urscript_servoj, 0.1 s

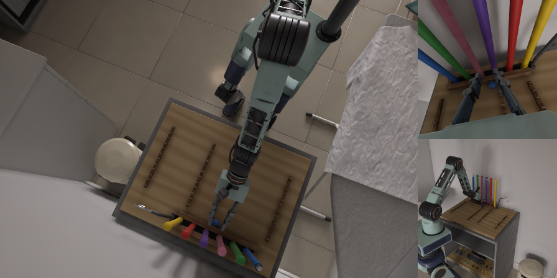R joints -16 45 4 110 11 -28 -9, 678 211 108, 77 20 -61, 26 -97 1, 33. Torso joints 394. Base. Camera 647 159 1100, -17 -14 -97, -60 80 -1
servoj([-0.2871, 0.7850, 0.0658, 1.9142, 0.1869, -0.4839, -0.1644])
rq_move(193)
set_torso([0.394])
set_base([0.000, 0.000, 0.0000])

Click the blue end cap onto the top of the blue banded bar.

servoj([-0.2826, 0.8383, 0.0814, 1.9157, 0.2189, -0.5852, -0.1695])
